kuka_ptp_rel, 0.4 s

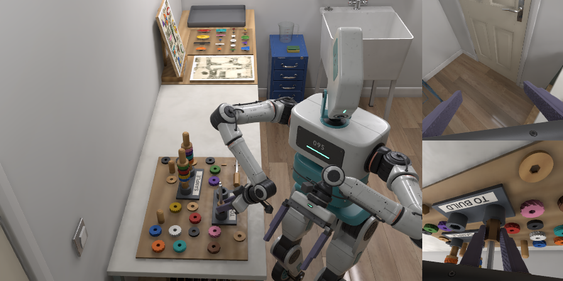R joints 109 11 -125 106 -92 99 -17, 432 -210 82, 18 -68 -71, 97 26 0, 29. L joints 98 48 -71 117 -116 92 64, 556 200 303, 72 0 -69, 0 -100 0, 128. Torso joints 364. Base. Camera 1204 662 1335, -50 -60 -62, -75 66 -4

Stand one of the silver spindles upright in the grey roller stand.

R: PTP_REL {A1 -0.69, A2 -0.22, A3 -0.41, A4 -0.36, A5 -0.50, A6 -0.42, A7 0.21}
R: GRIP(0.0)
L: PTP_REL {A1 -0.01, A2 -0.09, A3 -0.04, A4 -0.11, A5 -0.03, A6 -0.01, A7 -0.02}
